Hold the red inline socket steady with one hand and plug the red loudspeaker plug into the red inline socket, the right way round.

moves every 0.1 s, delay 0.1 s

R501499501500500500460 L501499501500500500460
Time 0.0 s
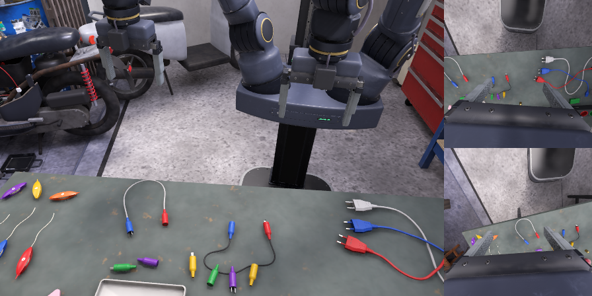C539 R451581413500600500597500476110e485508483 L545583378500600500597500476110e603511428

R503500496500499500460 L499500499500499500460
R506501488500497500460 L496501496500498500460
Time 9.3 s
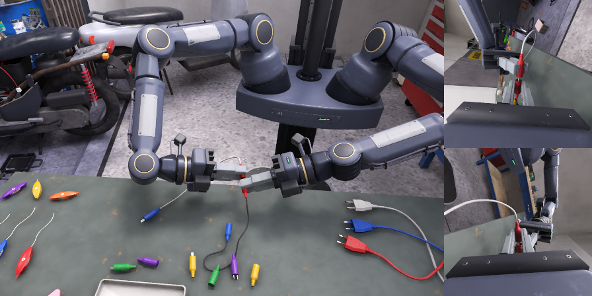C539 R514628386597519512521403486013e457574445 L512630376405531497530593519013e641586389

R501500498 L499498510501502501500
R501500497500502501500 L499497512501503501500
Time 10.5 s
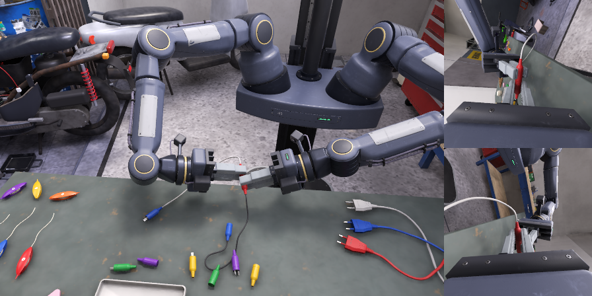C539 R514628386597519512521403486013e457574445 L511629378405531497530593519013e641586389

hold
hold
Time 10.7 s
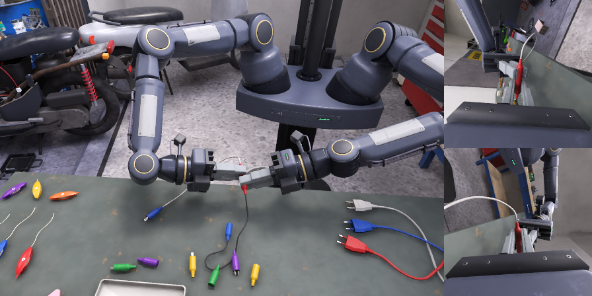C539 R514628386597519512520403486013e457574445 L511629378405531497530593519013e641586389

R501499502
hold
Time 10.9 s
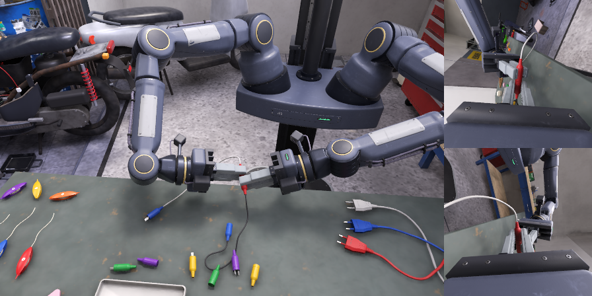C539 R514628386598519512520403486013e457574445 L511629378405532497530593519013e641585389

hold
hold
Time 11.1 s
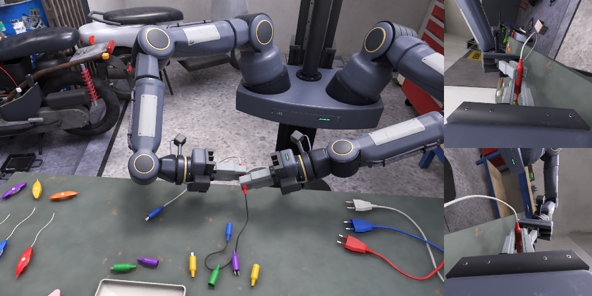C539 R514628386597519512520403486013e457574445 L511629378405531497530593519013e641585389

hold
L501499500
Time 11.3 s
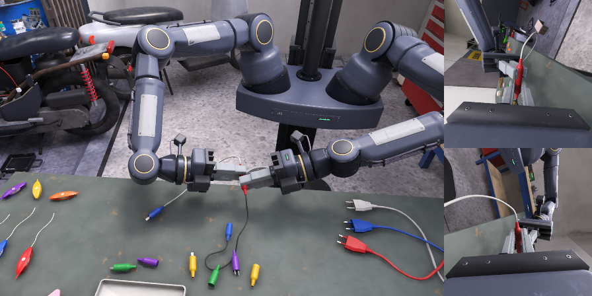C539 R514628386597519512520403486013e457574445 L511629378405531497530593519013e641585389

R501500501500500501519 L501499501
hold
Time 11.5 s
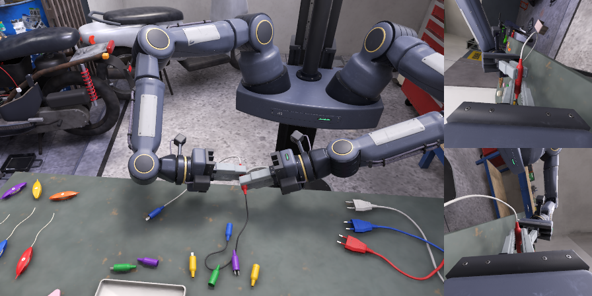C539 R514628386597519512520403486013e457574445 L511629378405531497530593519013e641585389

hold
hold
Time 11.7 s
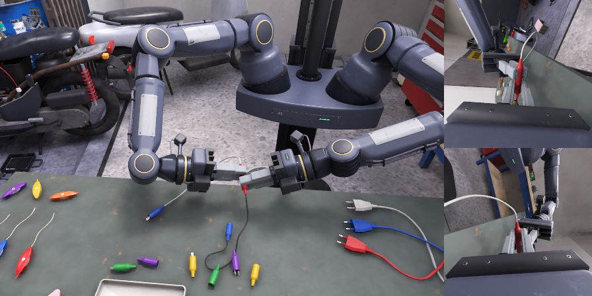C539 R514628386597520512521403486013e457574445 L512629378405532496530593519013e641585389

hold
hold
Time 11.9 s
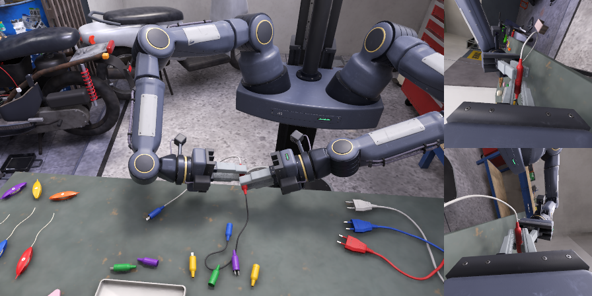C539 R514628386597520512521403486026e457574445 L512629378405531496530593519013e641585389

R499498501
R492496500
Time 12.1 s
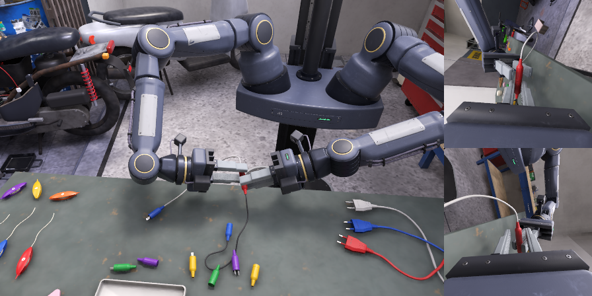C539 R514628386597520512521403486032e457574445 L512629378405531496530593519013e641585389

R484493500
R476486503 L501499501500501497500
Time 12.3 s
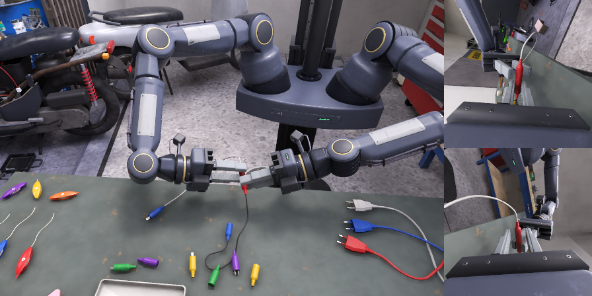C539 R513628386597520512521403486032e457574445 L512629378405531496530593519013e641585389

R471479506 L501500500500501494500
R475474510 L502500499499500489500
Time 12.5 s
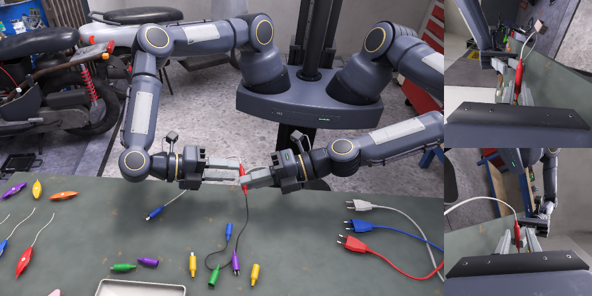C539 R509626386597520512521403486032e456573447 L512629378405532497531593519013e640583389

R482473512 L503501498499500486500
R490476512 L504501498500501483500
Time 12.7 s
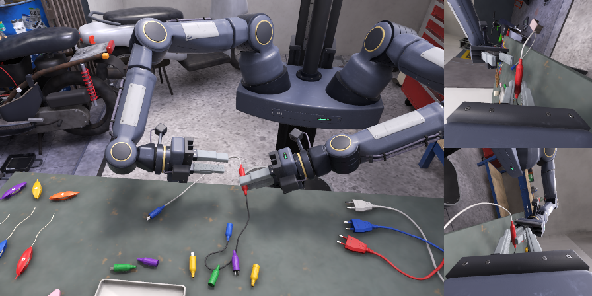C539 R502620388597520512521403486032e455570449 L512630378408540497538590519013e637575389

R496483509 L505502497500501482500
R499491505 L505502496500500481500
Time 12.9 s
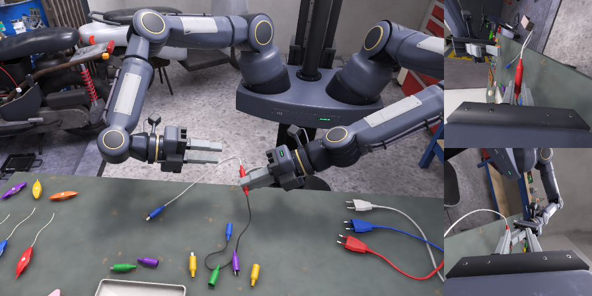C539 R499615390597520512521403486032e454566452 L512630378414550498549585518013e631562390

L505503496500500480500
R502499501 L504504496500500480500
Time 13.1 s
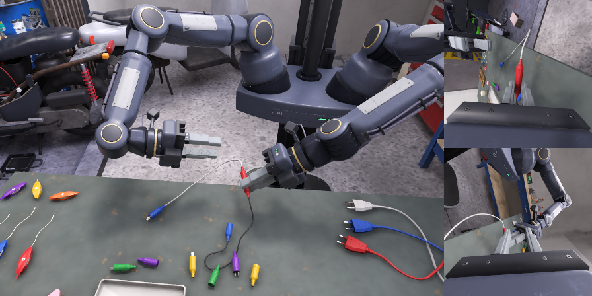C539 R499613392597520512521403486032e454564453 L513631377421561498560578518013e622549393

L504505497500499481500
L505506497500499481500
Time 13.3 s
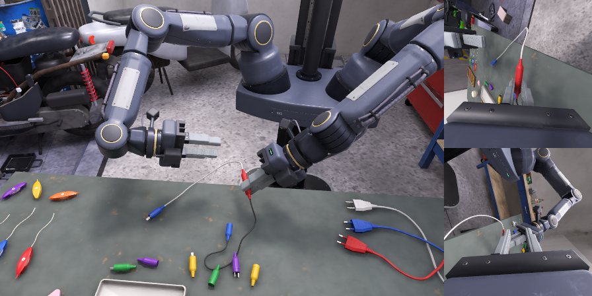C539 R499613392597520512521403486032e454564453 L514632376431572498571568518013e611539399

R501499501 L506506497500499481500
L506507497501500480500
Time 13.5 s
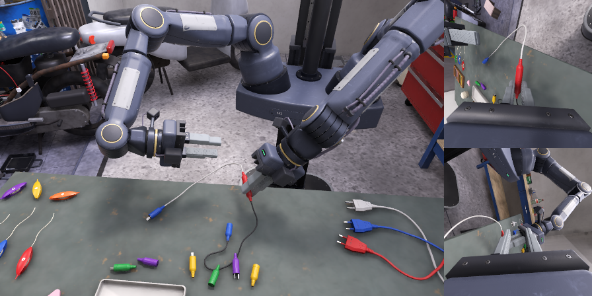C539 R499613392597520512521403486032e454564453 L514633375438579498577561519013e601534405

L505508497501499481500
L505509497501499481500
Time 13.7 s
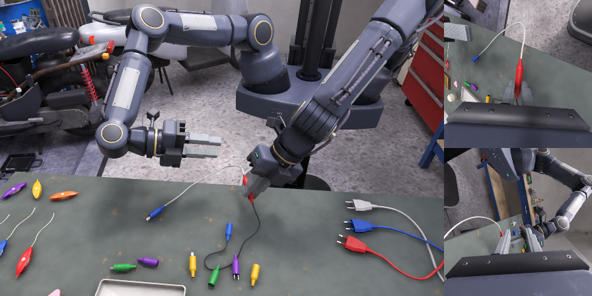C539 R499613392597520512521403486032e454564453 L516635374454589498587546519013e591532411

L505509498501499480500
L505510498501499481500
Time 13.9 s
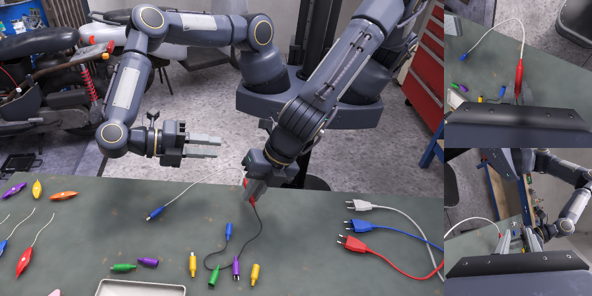C539 R499613392597520512521403486032e454564453 L517637373467594499592533520013e583533414

L506511497501498482500
L505512497501498484500
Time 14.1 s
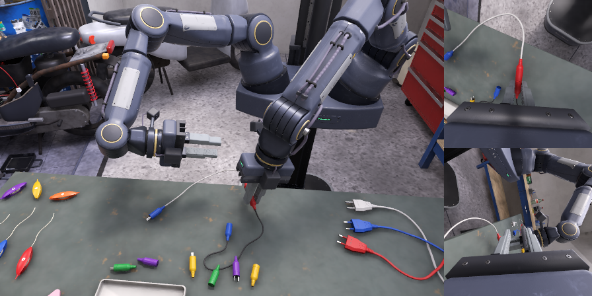C539 R499613392597520512521403486032e454564453 L517639373480598499596519521013e576536417

L504513499501499488500
L503514500500500493500
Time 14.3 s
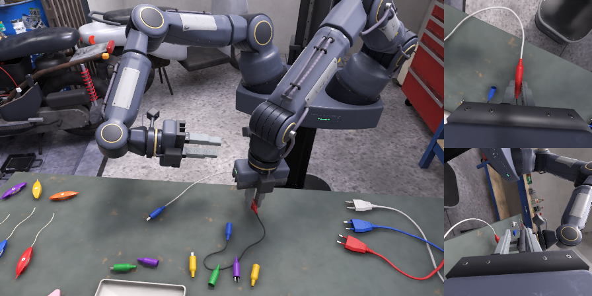C539 R499613392597520512521403486032e454564453 L518641372490599500597510523013e570541419

L502512500500500497500
L501509501
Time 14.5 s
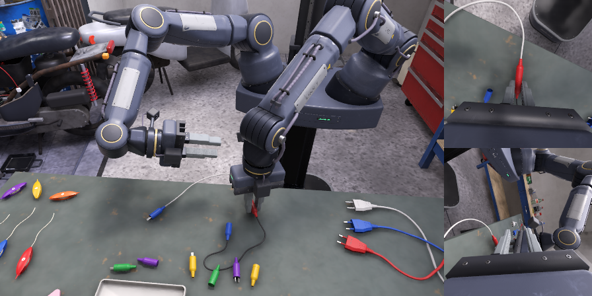C539 R499613392597520512521403486032e454564453 L519644372498600500597502523013e567544419

L501504500
hold
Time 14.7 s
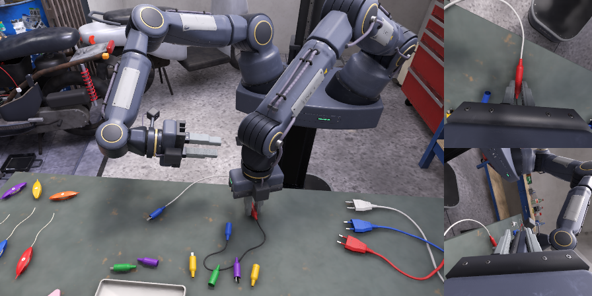C539 R499613392597520512521403486032e454564453 L519647372500600500597500523013e566546419

hold
L501500501
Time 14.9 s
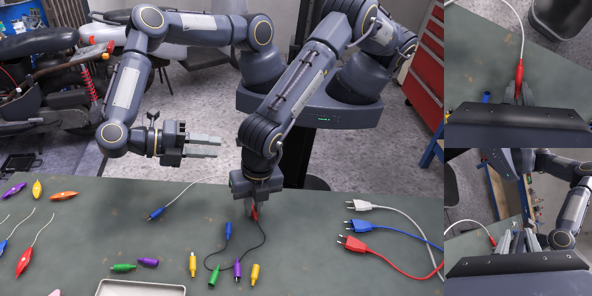C539 R499613392597520512521403486032e454564453 L519647372500600500597500523013e566546418

hold
hold
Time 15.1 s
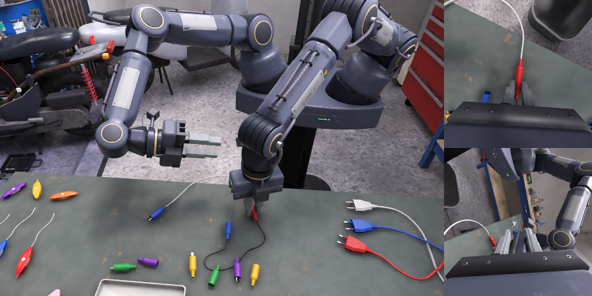C539 R499613392597520512521403486032e454564453 L519647371500600500597500523013e566546418

hold
hold
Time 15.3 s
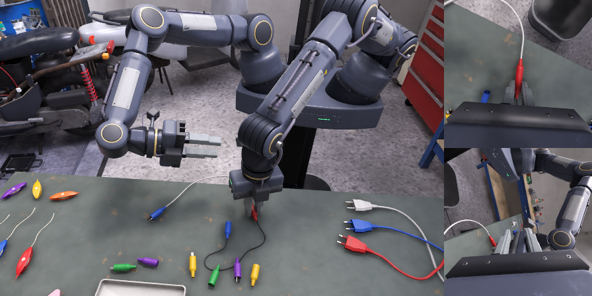C539 R499613392597520512521403486032e454564453 L519647371500600500597500523013e566546418

L501500501500500500519
hold
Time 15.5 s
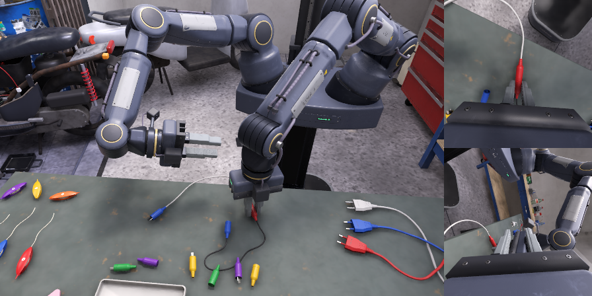C539 R499613392597520512521403486032e454564453 L519647371500600500597500523013e566546419

hold
hold
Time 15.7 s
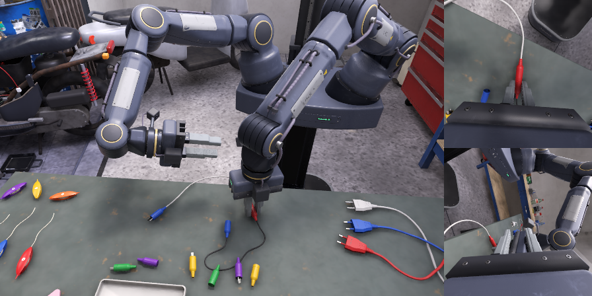C539 R499613392597520512521403486032e454564453 L519647371500600500597500523013e566546419

hold
hold
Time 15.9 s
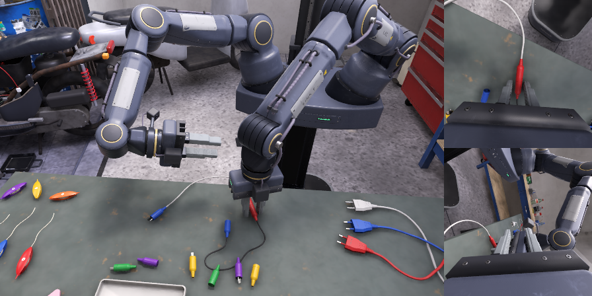C539 R499613392597520512521403486032e454564453 L519647372500600500597500523031e566546419

L502496500
L502487501
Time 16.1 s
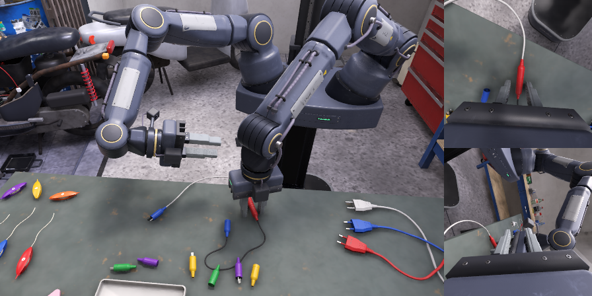C539 R499613392597520512521403486032e454564453 L519647372500600500597500523032e566546419

L501474500
L500463501
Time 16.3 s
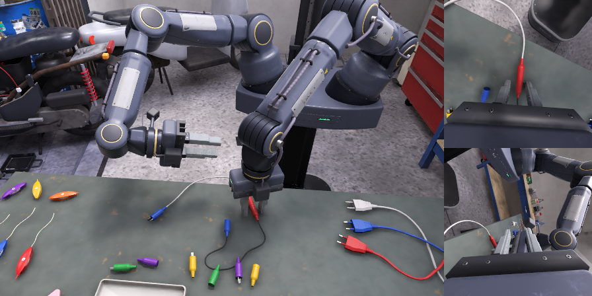C539 R499613392597520512521403486032e454564453 L519645372500600500597500523032e567545419

L501459500
L501460501
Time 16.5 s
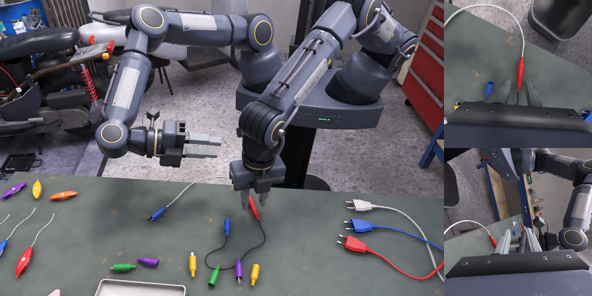C539 R499613392597520512521403486032e454564453 L519638371500600500597500523032e568541420

L501468501
L501476501
